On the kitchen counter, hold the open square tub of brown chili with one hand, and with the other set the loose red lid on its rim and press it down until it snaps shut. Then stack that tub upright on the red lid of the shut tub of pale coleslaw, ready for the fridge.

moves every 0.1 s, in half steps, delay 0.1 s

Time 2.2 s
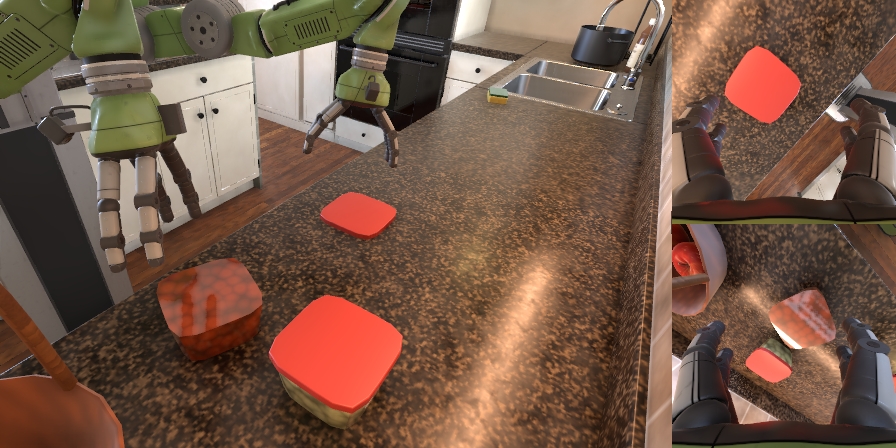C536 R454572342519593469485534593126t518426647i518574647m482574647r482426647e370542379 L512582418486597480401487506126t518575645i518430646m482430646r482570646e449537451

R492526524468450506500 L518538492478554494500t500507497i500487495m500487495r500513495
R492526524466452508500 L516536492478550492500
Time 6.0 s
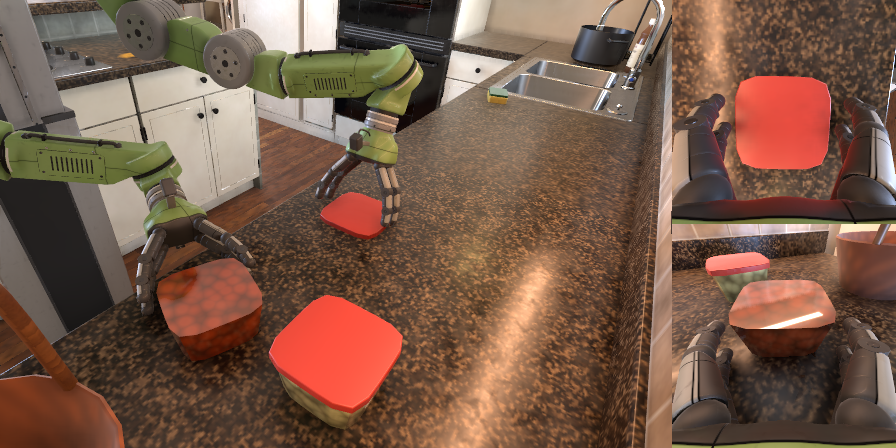C536 R457604353550531419415499448126t518426647i518574647m482574647r482426647e352564391 L515606411478593469418500557126t518577645i518424645m482424645r482576645e454549451

R506502486 L498508500
R500500494 L498502500
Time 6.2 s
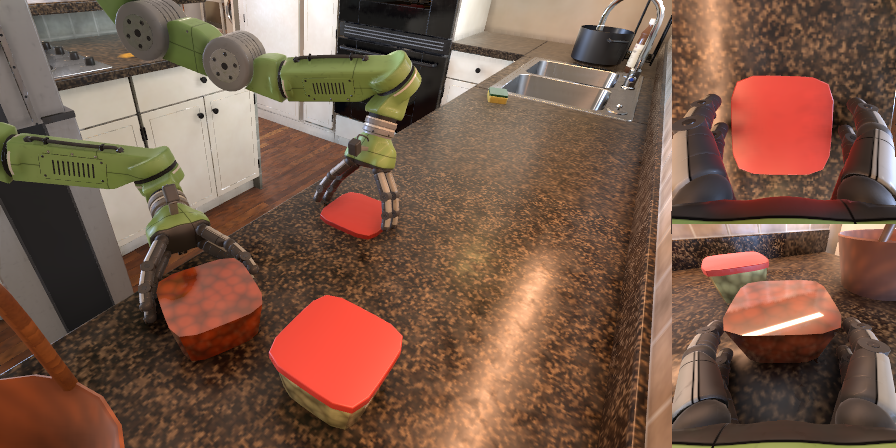C536 R458605351550531419415500448126t518426647i518574647m482574647r482426647e353564391 L515607411478593469418500557126t518578644i518422644m482422644r482578644e454549451

hold
hold
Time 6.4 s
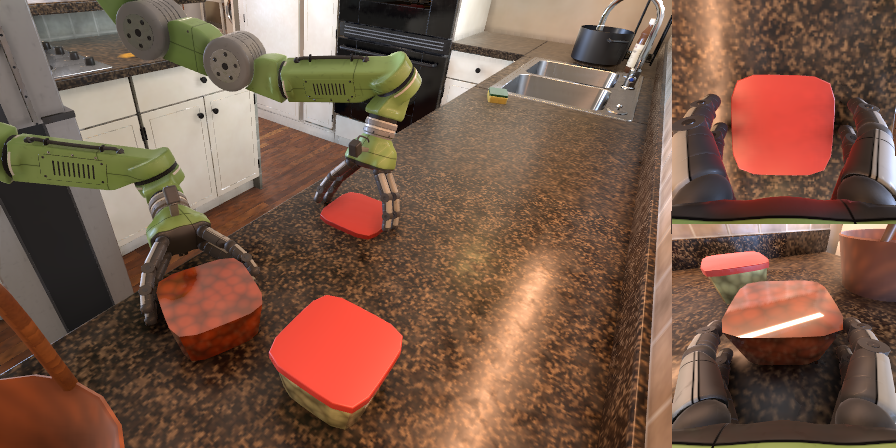C536 R458605351550531419415500448126t518426647i518574647m482574647r482426647e353564391 L515607411478593469418500557126t518578644i518422644m482422644r482578644e454549451

L496498500t500495502i500502501m500502501r500498501
L496500500t500489502i500508502m500508502r500492502
Lt500487502i500511502m500511502r500489502
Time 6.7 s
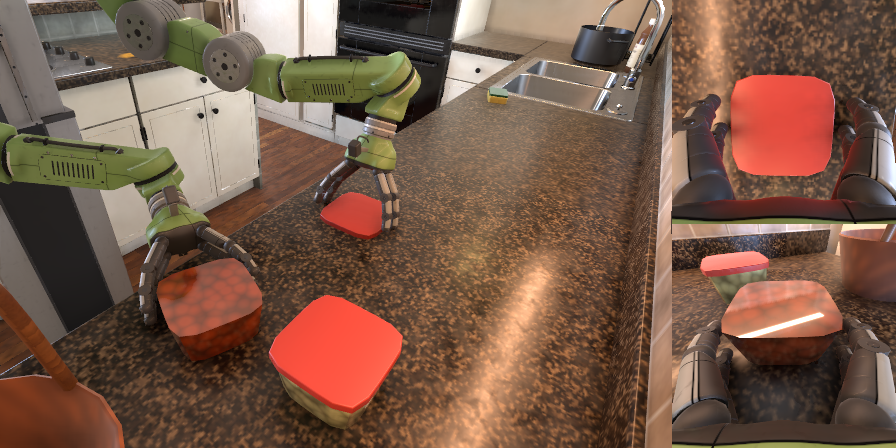C536 R458605351550531419415500447126t518426647i518574647m482574647r482426647e353564391 L515608411478593469418500557126t518574645i518424645m482424645r482576645e454549451

L498500500t500492501i500510502
Li500511500m500511501r500488501
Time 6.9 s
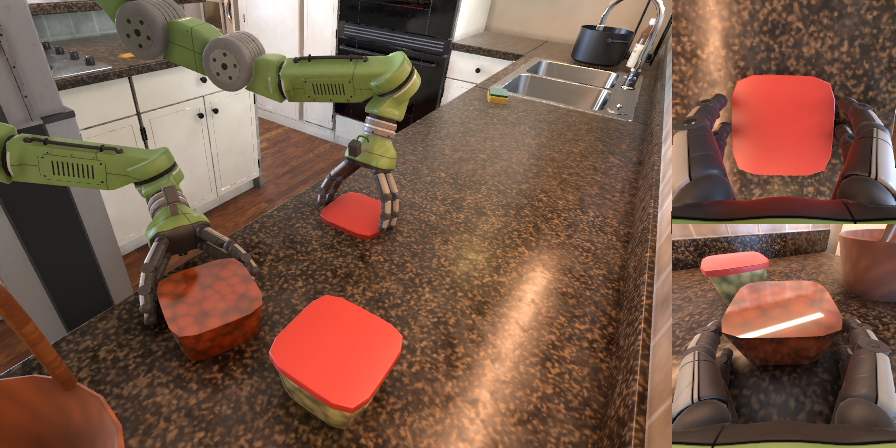C536 R458605351550531419415500447126t518426647i518574647m482574647r482426647e353564391 L516607411479593469418500557118t518566646i518432646m482429645r482572645e454549451

Lt500495500i500512500m500511501r500493501
Lt500493500i500512500m500503501r500497502
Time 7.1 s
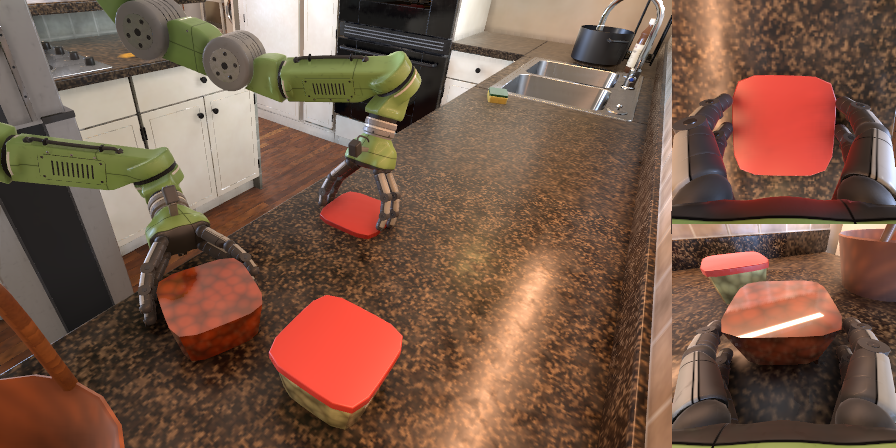C536 R458605351550531419415500447126t518426647i518574647m482574647r482426647e353564391 L516607411479593469418500557109t518564647i518439647m482430645r482571644e454549451

Lt500493500i500512500m500502502
Lt500494500i500512500
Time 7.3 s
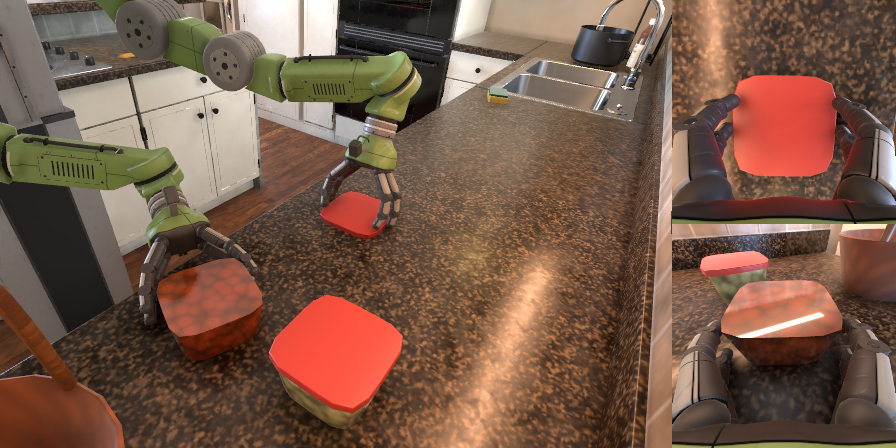C536 R458605351550531419415500447126t518426647i518574647m482574647r482426647e353564391 L516607411479593469418500557097t518559647i518446647m482430645r482571645e454549451

Lt500495500i500505500
Rt500506500i500494500m500494500r500506500 Lt500495500i500505500
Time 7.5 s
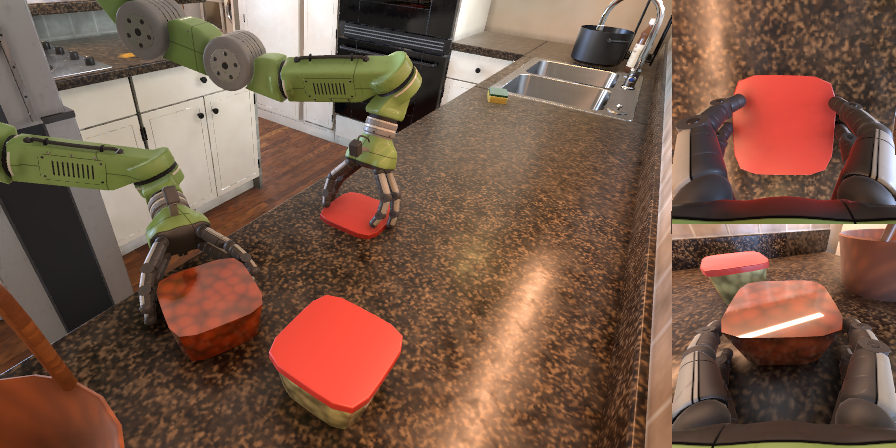C536 R458605351550531419415500447126t518426647i518574647m482574647r482426647e353564391 L516607411479593469418500557087t518556647i518452646m482429646r482571646e454549451

Rt500512500i500488500m500488500r500512500 Lt500495500r500498501
Rt500511500i500489500m500489500r500511500 Lt500496500
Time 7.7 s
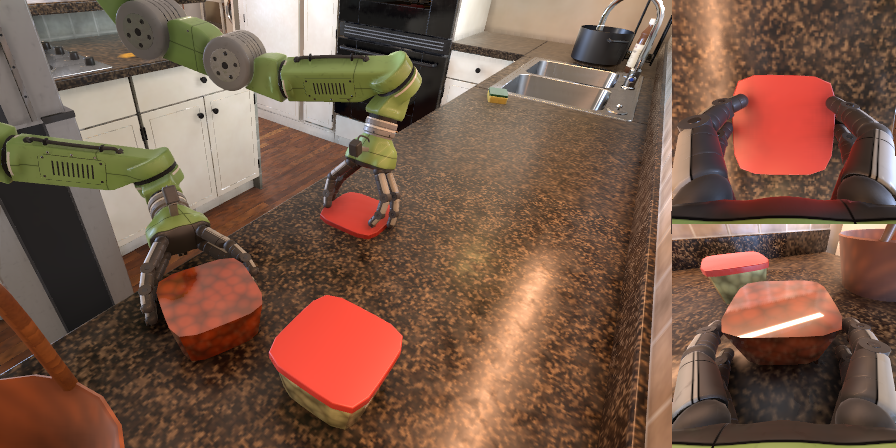C536 R458605351550531419415500447119t518432647i518568647m482568647r482432647e353564391 L516607411479593469418500557083t518553647i518453646m482429646r482571646e454549451

Rt500509499i500489499m500489499r500511499 Lt500496500
Rt500495500i500501500m500489500r500511500 Lt500496500
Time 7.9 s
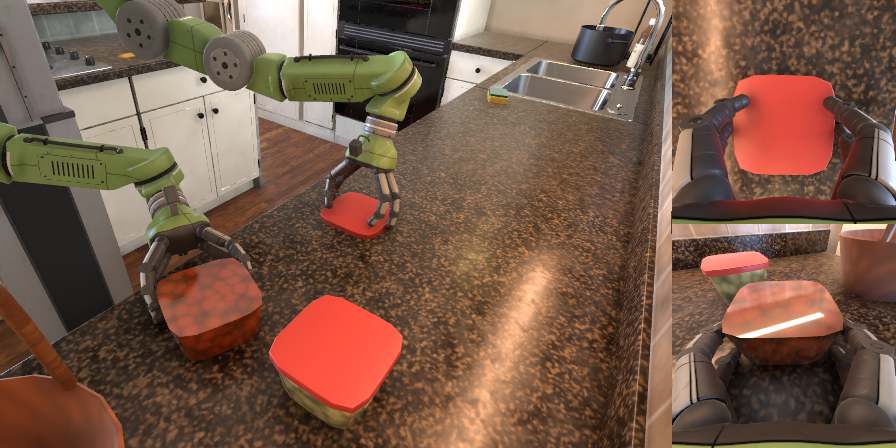C536 R458605351550531419415500447112t518436646i518563646m482561647r482439647e353564391 L516607411479593469418500557080t518550647i518454647m482430646r482571646e454549451

Rm500489499r500511499
Rt500510503i500481503m500486502r500513502 Lt500497500
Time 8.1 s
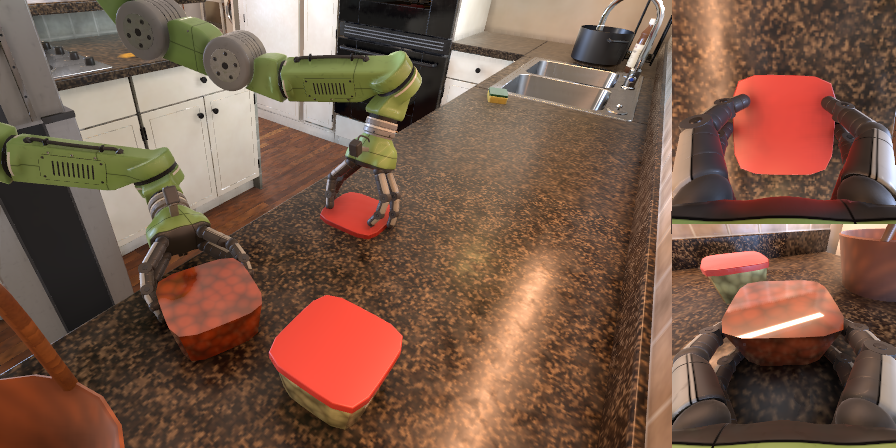C536 R458605351550531419415500447117t518432647i518565646m482555647r482443646e353564391 L516607411479593469418500557077t518548647i518454647m482430646r482571646e454549451

Rt500525503i500463501m500471500r500531500
Rt500533502i500451497m500459497r500543497 Lt500508500i500503500m500505501r500495501
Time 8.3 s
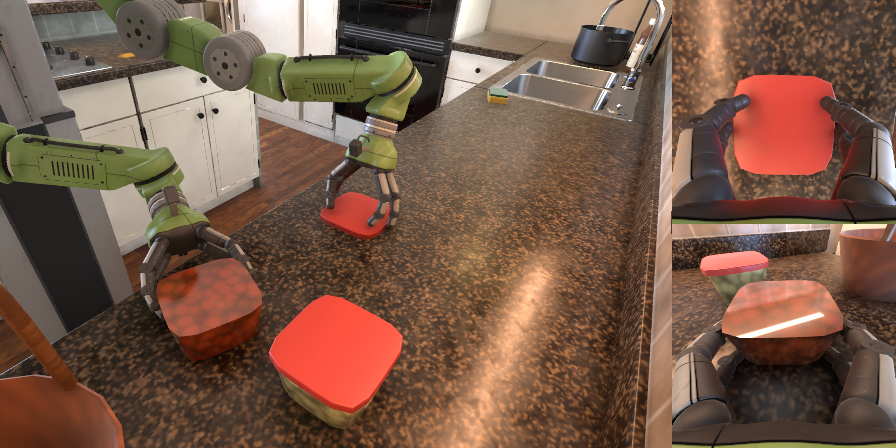C536 R458605351550531419415500448109t518436648i518561647m482554647r482444647e353564391 L516607411479593469418500557076t518546646i518454647m482430646r482571646e454549451

Ri500452496m500459496r500544496 Lt500505501i500509500m500511503r500489503
Rt500530501 Lt500503501i500510500m500512504r500488504
